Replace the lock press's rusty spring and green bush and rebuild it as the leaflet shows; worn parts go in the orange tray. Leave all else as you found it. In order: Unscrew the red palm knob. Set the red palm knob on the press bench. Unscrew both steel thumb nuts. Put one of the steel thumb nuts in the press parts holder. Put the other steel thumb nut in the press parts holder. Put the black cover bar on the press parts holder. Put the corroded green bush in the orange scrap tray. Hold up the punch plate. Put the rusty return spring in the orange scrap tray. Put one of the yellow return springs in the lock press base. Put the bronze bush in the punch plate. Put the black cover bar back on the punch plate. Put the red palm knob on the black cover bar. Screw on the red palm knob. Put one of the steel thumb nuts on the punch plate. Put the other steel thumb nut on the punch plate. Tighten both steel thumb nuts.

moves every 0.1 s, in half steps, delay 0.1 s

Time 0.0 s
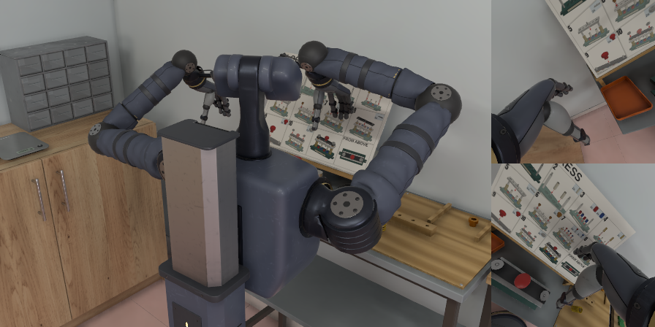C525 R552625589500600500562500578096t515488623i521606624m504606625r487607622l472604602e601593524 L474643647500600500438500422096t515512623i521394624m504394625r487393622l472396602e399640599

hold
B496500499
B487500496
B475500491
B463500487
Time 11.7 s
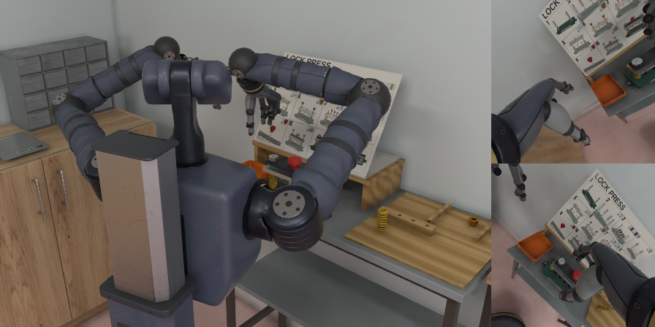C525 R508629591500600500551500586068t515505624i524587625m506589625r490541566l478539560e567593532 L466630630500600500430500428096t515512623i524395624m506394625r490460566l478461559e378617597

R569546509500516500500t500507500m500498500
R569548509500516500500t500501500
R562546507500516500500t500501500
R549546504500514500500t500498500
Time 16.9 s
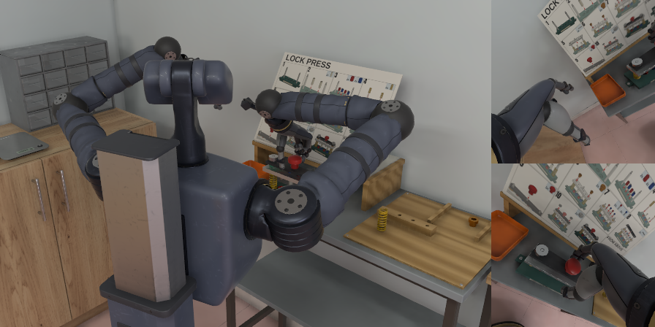C525 R528655591500600500571500571061t515510624i524586626m505588626r490541566l478539560e577603529 L466630630500600500430500428096t515512623i524395624m506394625r490460566l478461559e378617597

R460498491i500499500m501490499
R470498469m500488499
R484498453i499501500m499487499
R503498445m497487498
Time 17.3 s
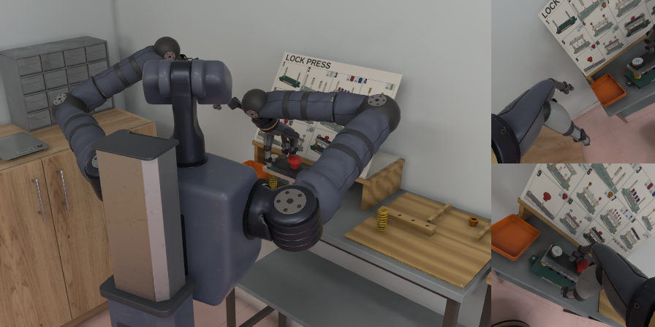C525 R520655591500600500570500572061t515510624i524583626m509589626r490541566l478539560e572602533 L466631630500600500430500428096t515512623i524395624m506394625r490460566l478461559e378618597

R518500449m496491499
R522504467
Rm497501501 L506500500
R500504500m498505501 L499502504
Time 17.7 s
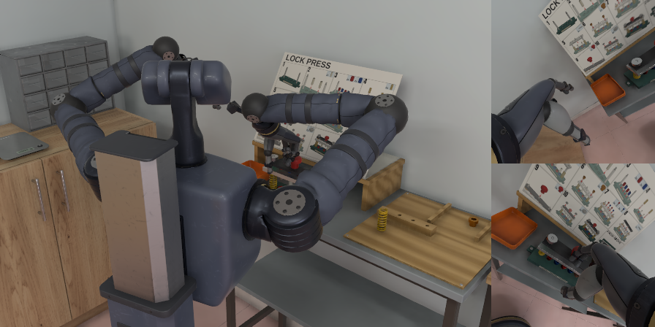C525 R521654582501600501570499572053t515510624i524583626m507574624r490541566l478539560e576601529 L466630629500600500430500428096t515512623i524395624m506394625r490460566l478461559e378618597

Rm499507501
R505502494m500508501
R527502480m500509501
R544500473m501509501
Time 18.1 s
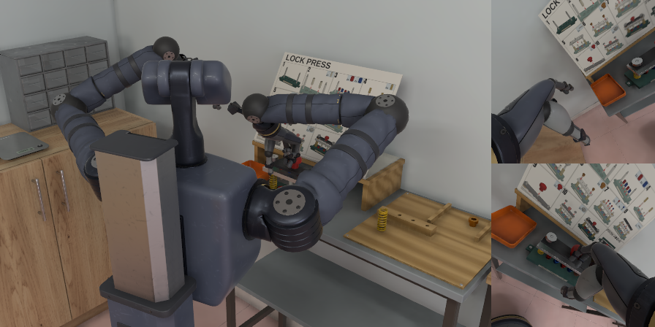C525 R521655581501600500570499571054t515510624i524583626m505577624r490541566l478539560e576601529 L466630630500600500430500428096t515512623i524395624m506394625r490460566l478461559e378618597

R550500494m501504501
R543500519m501500500
R523500537 L500500500
R505500544
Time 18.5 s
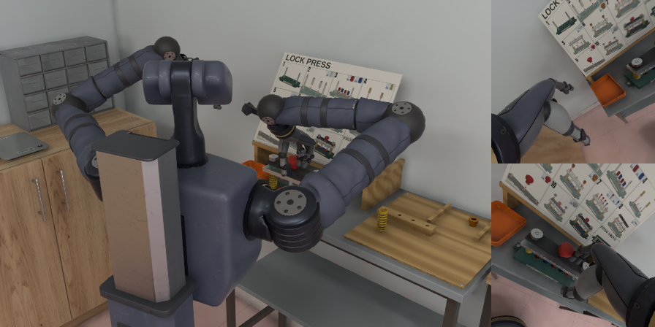C525 R531655580500600500570500571058t515510624i523582626m506585626r490541566l478539560e583603522 L466630630500600500430500428096t515512623i524395624m506394625r490460566l478461559e378618597

R484500546
R471500542
R462500534i503497499
R458500521i502494499
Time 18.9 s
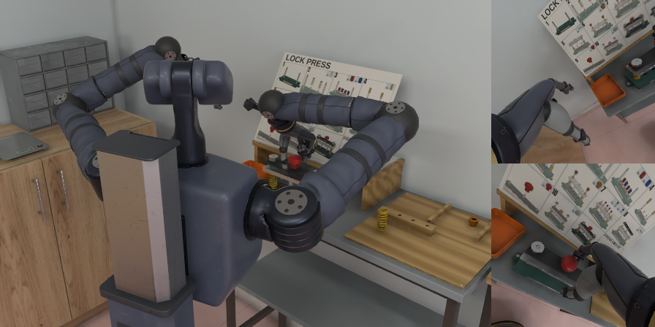C525 R530655589500600500571500571060t515510624i523588626m506584625r490541566l478539560e579604527 L466630630500600500430500428096t515512623i524395624m506394625r490460566l478461559e378618597

R452500508m501495500
R450500494i500499500m502490499
R455500474i499500501m501486499
R470498453m499484499
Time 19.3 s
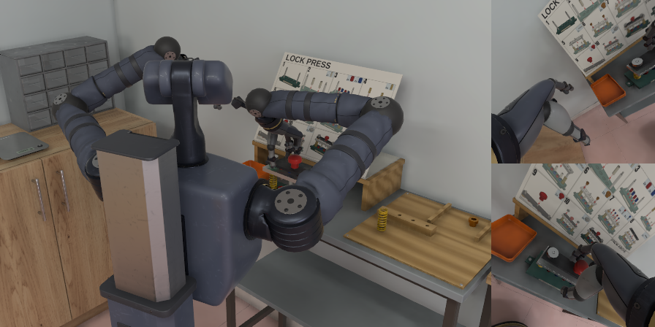C525 R522655593500600500570500571062t515510624i525582625m507593626r490541566l478539560e573603533 L466630630500600500430500428096t515512623i524395624m506394625r490460566l478461559e378617597

R496498435m498487499e513484480
R526500432e528470454
R565502446m498498500e552478429
R586500475m499504501e562502426
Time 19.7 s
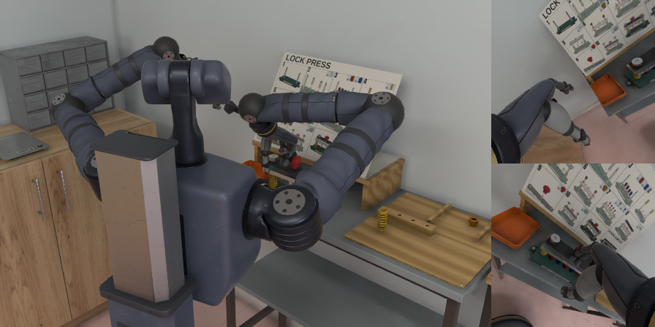C525 R520655581501600500570499572054t515510624i524583626m507576624r490541566l478539560e575599529 L466630630500600500430500428096t515512623i524395624m506394625r490460566l478461559e378617597

R575500522m500506501e540516459
R547500553m500506501
R504500549
R468500534m500502500
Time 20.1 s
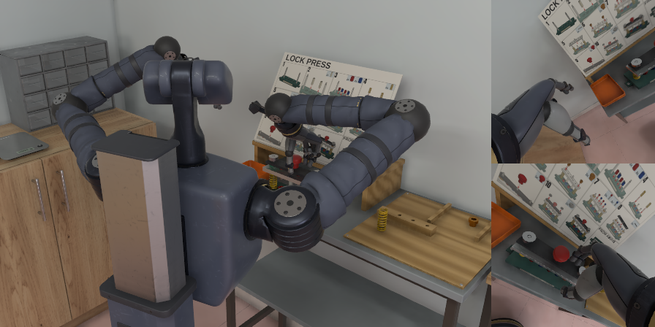C525 R535654583500600500570500571056t515510624i524583626m506581625r490541566l478539560e584600519 L466630629500600500430500428096t515512623i524395624m506394625r490460566l478461559e378617597

R447498534
R440498536
R438498522i501493500
R442498500i500494500m501492499
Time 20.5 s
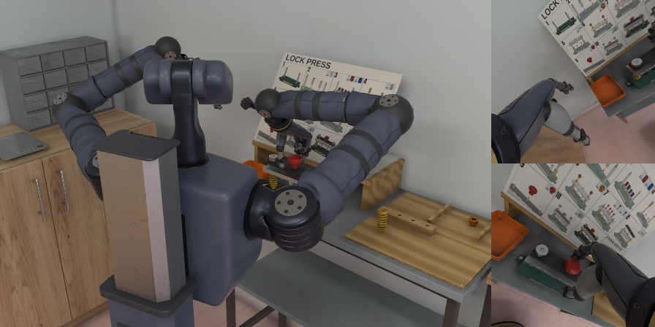C525 R528655591500600500571500571063t515510624i524587626m505590626r490541566l478539560e576600528 L467630630500600500430500428096t515512623i524395624m506394625r490460566l478461559e378617597

R453498474i500499500m501487499
R472498452m499485499
R498498436i500501500m498488499
R528502431m498491499
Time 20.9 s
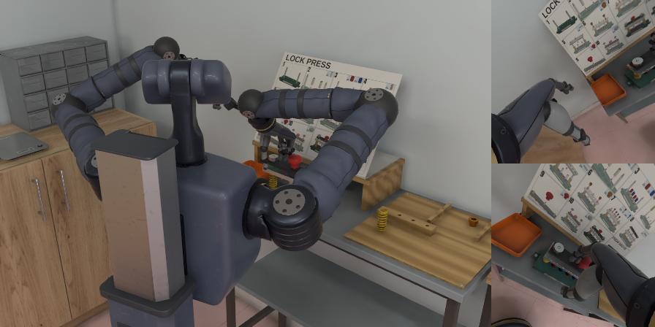C525 R517654588500600500570500572058t515510624i524582626m509585625r490541566l478539560e571598532 L465630630500600500430500428096t515512623i524395624m506394625r490460566l478461559e378617597

R567506443m498496499
R588502474m499502500
R577498521m500506501
R547498553e512510492
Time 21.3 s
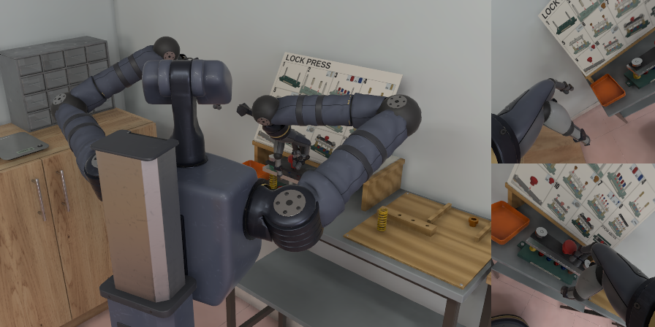C525 R529654578500600500570500571054t515510624i524582625m506577624r490541566l478539560e582600521 L466630630500600500430500428096t515512623i524395624m506394625r490460566l478461559e378617597

R502500549e487498518
R468500534
R449500533m500501500
R453498539
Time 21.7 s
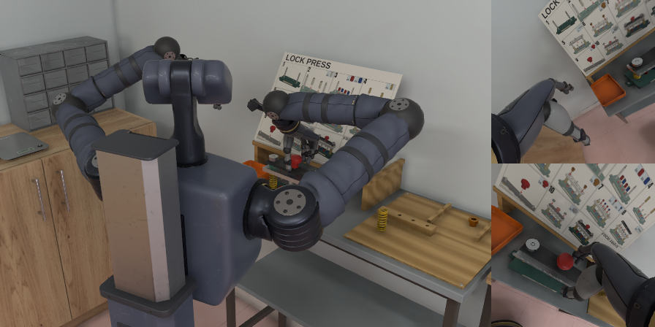C525 R532654587500600499570500571058t515510624i523585625m506582625r490541566l478539560e581600523 L466630630500600500430500428096t515512623i524395624m506394625r490460566l478461559e378617597

R489500532
R522500519i500497500m500495500
R530498504i500499500
R519500494m500499500
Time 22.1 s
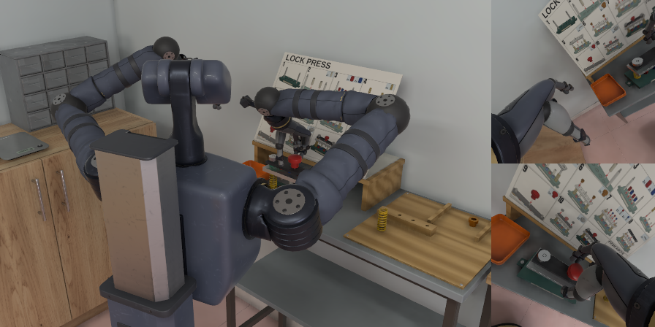C525 R530654594501600500570500571058t515510624i524583625m506583625r490541566l478539560e577601528 L465630630500600500430500428096t515512623i524395624m506394625r490460566l478461559e378617597

R507500496
Ri500501500m500501500
hold
hold
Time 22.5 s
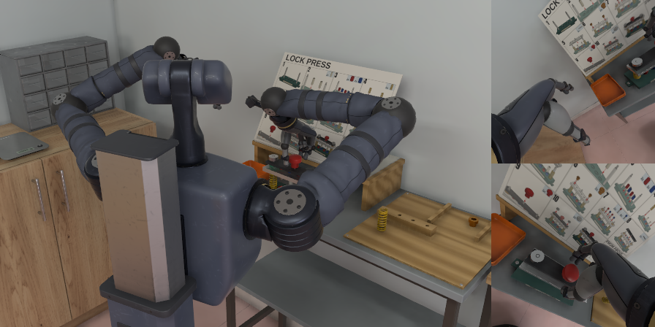C525 R532654593500600500570500571057t515510624i524582625m506583625r490541566l478539560e579601526 L466630630500600500430500428096t515512623i524395624m506394625r490460566l478461559e378617597

R500500500501544502500
R500500500500586500500e429458543
R496500501499602498500e408438541
R496498501499606498500e404444536
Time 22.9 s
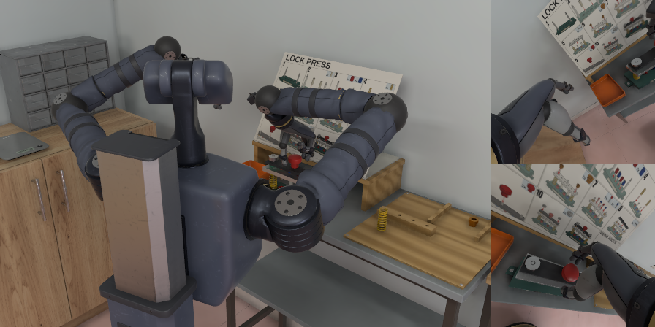C525 R532655593499600500589501546058t515510624i524583625m506583625r490541566l478539560e572598531 L466630629500600500430500428096t515512623i524395624m506394625r490460566l478461559e378617597

R500498500500606500500e409462533
R502498499500604500500e426484532
R502498499500602500500
R500500500500602500500
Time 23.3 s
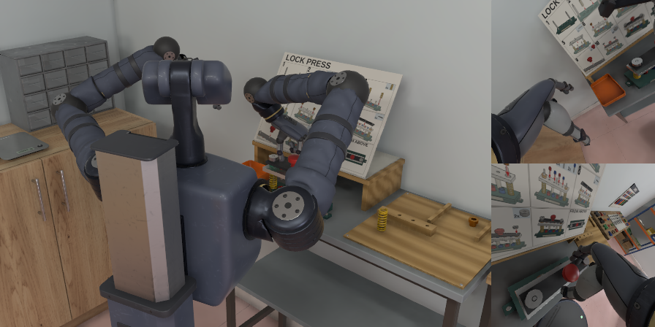C525 R532654593500600500595500469058t515510624i524583625m506583625r490541566l478539560e554589538 L466630630500600500430500428096t515512623i524395624m506394625r490460566l478461559e378617597

R500502500500602500500e469522528
R502502499498596501500e470508517
R500498500500560500500
R500498500500520500500
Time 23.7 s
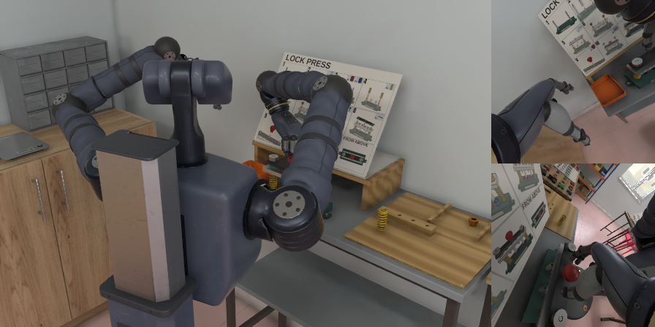C525 R532654593500600500548500412058t515510624i524583625m506583625r490541566l478539560e547593544 L466630630500600500430500428096t515512623i524395624m506394625r490460566l478461559e378617597

hold
hold
Rt500504500i500496500m500496500
Rt500512500i500488500m500488500
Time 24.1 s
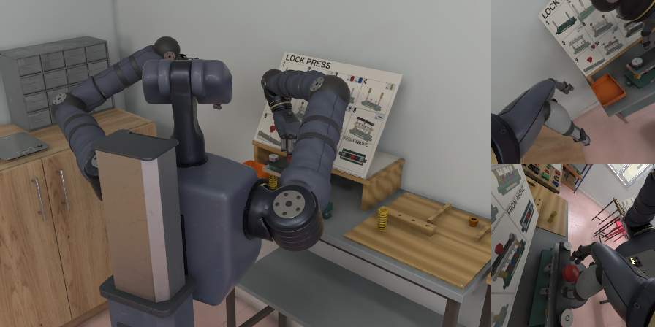C525 R532654594500600500540500408058t515510624i524583625m506583625r490541566l478539560e546594544 L466630630500600500430500428096t515512623i524395624m506394625r490460566l478461559e378617597

Rt500512500i500488500m500488500
Rt500511500i500488500m500488500
Rt500510500i500488500m500489500
Rt500498500i500499500m500499500
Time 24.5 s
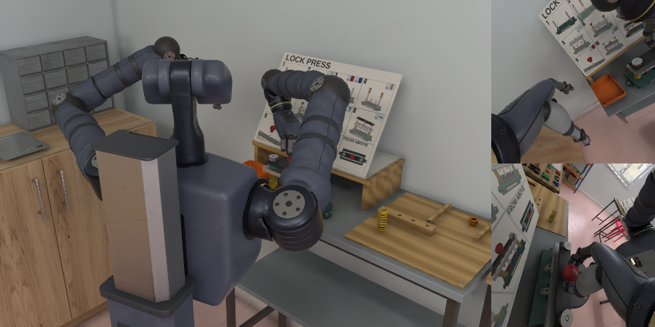C525 R532654594500600500540500408034t515521625i524570626m506570626r490541566l478539560e546594544 L466630630500600500430500428096t515512623i524395624m506394625r490460566l478461559e378617597

Rt500507498i499497499m500497498l501500499
Rt501516496i499494498m500494497r500500497l501500497
R500500500500494500500t502522494i499491497m500491496
R499500498500462500500
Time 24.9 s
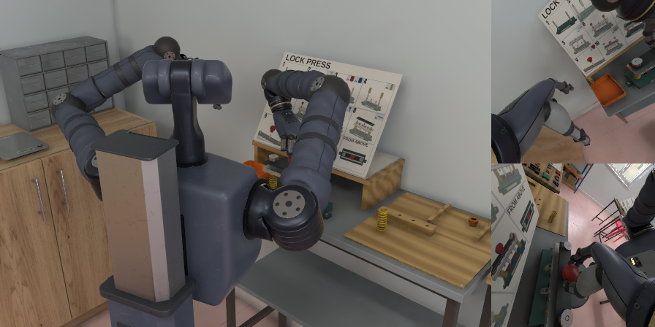C525 R532654594500600500541500409032t515522624i524569626m506569625r491541564l479539558e546594544 L466630630500600500430500428096t515512623i524395624m506394625r490460566l478461559e378617597

R499500498500426500500t502522494i498488497m500488496r499500497l500500498e512484484
R499498498500410500500l500500498
R500498500500406500500r500500497l501500498
R500498500500406500500r500501497l501501498
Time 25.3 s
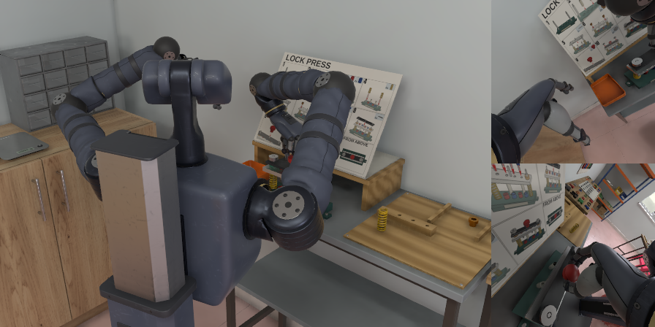C525 R532654593500600500582500443031t515523624i524569625m507569625r490540561l479540555e548591542 L466630630500600500430500428096t515512623i524395624m506394625r490460566l478461559e378617597

R500498500500408500500
R500498500502408499500r500501497l500500498
R501500498502406499500i499489497l500500498
R501500498500406500500
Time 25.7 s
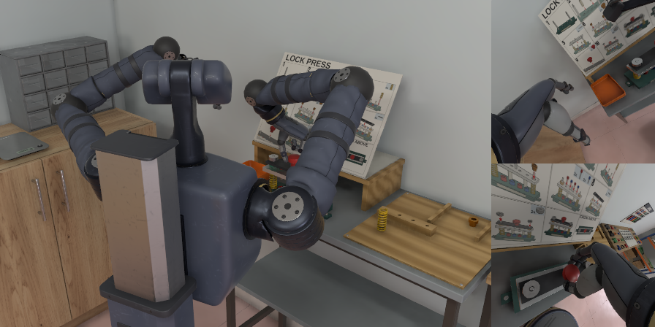C525 R532654594500600500600500510031t515523624i524568625m507569625r490541558l479540553e557586534 L466630630500600500430500428096t515512623i524395624m506394625r490460566l478461559e378617597

R500498500500408500500r499501498
R500498500500408500500l500501499
R499500498500406500500
R501500498500406500500
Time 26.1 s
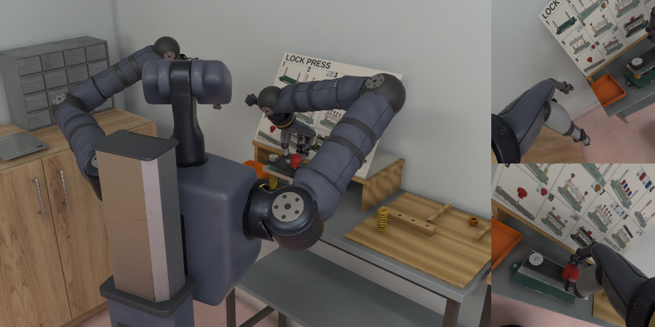C525 R532654594500600500569500572031t515523624i524568625m507569625r490542556l479541552e571587523 L466630630500600500430500428096t515512623i524395624m506394625r490460566l478461559e378617597

R502500499501408502500
R502502499499408502500e561546451
R500500500500414500500
R500496500501446502500
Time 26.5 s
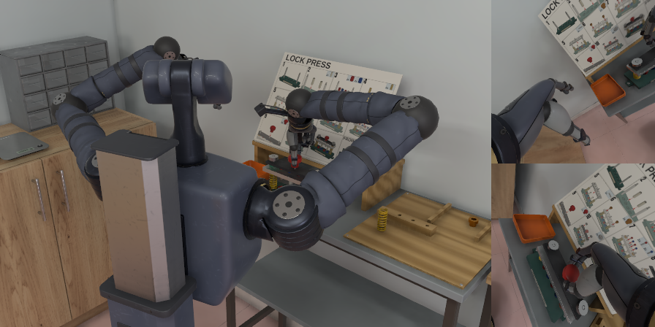C525 R532654594501600500506500600031t515523624i524568625m507569625r490542556l478541551e586596512 L466630630500600500430500428096t515512623i524395624m506394625r490460566l478461559e378617597

R502494499
R500494500
R500498500500500500500
hold
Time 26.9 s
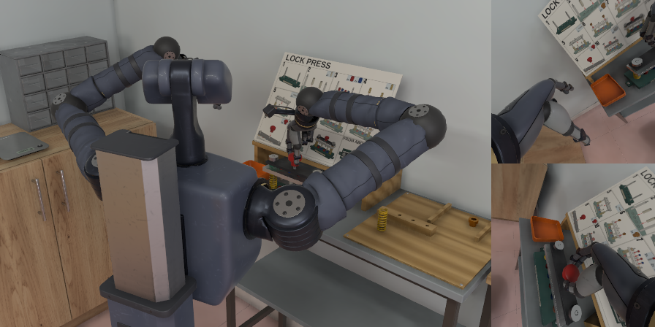C525 R532653593500600500491500600031t515523624i524568625m507569625r490542556l478541551e589600509 L466630630500600500430500428096t515512623i524395624m506394625r490460566l478461559e378617597

hold
hold
R500490500 L509502495500502500500t500496501i500507501m500504500
R500478500500502500500 L522506489500506500500t500488501i500515501m500512500
R503468497500506500500 L539510484500512500500t500489501i500514501m500512500
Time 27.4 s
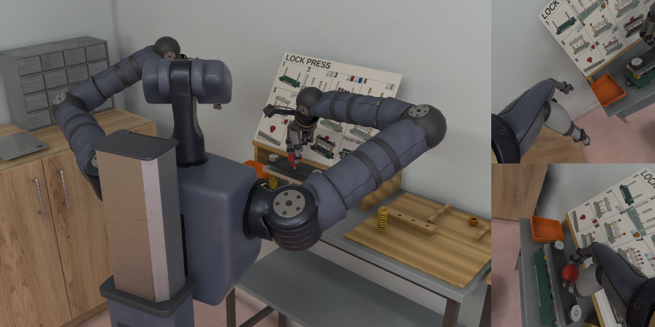C525 R532652593500600500490500600031t515523624i524568625m507569625r490542556l478541551e589600509 L467630629500600500430500429096t515512623i524396625m506395625r490460566l478461559e378617597

R508464491500510500500 L552514479500516500500t500487500i500511500m500512500
R521470479500518500500t503522494r500501500 L569518472500522500500t500488500i500511500m500512500
R534480465498526501500 L582522466500526500500t500487500i500511500m500512500
R545492456500532500500e511488451 L593526461500528500500t500494500i500504500m500511500e561494524
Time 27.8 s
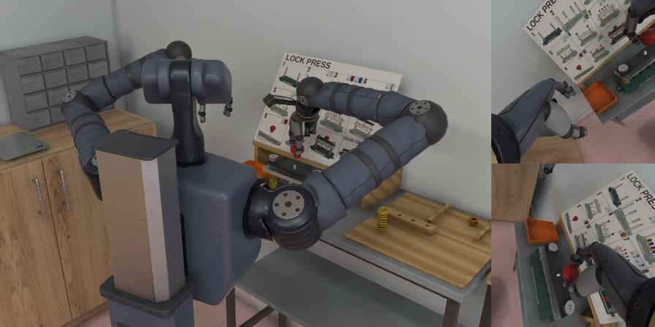C525 R534646591500600500498500600031t515523624i524568625m507569625r490542556l478541551e589597506 L478633625500600500422500438069t515496624i524413626m506410625r490460566l478461559e385617601

R551500452500534500500e514492446 L598526459500530500500t500495500i500503500m500505500
R552506450500534500500 L596524458502530499500t499500500m501500500
R550510450498534501500 L591526461502528499500t500494500i500505500m500501500r500500499
R549518453498534499500 L582524466499526498500t500498500i500501500m500501500r499500500
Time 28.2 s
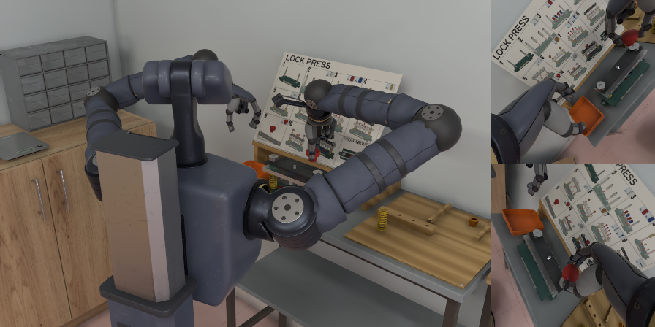C525 R545645581499600501523499597031t516523624i524568625m507569625r490543556l478541551e592596495 L498639616499600500410499457054t515488624i524420626m506419625r490460566l478461559e400616606

R547528455499536498500 L571520471499522498500t501493499i500503499m500505499r500500499
R540540459500536500500 L556518478499518498500t500501500i500498500m500501500r500500501
R536550465500534500500 L543518481500514500500t500501500
R529558471498534499500e505510496 L528516488500510500500i500498500
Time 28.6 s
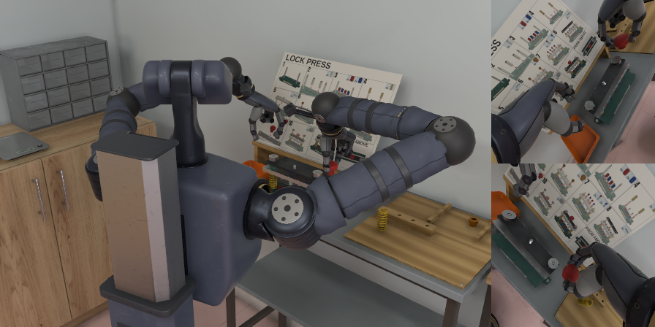C525 R555651571499600501548500588031t516523624i524568625m507569625r490543556l478541551e596599487 L514644610500600500404500472046t515483624i524423625m506422625r490460566l478461559e414618609

R522562477498536499500e503506510 L515514494500506500500
R518566482500536500500e502510520
R513568486500534500500
R509568489500534500500
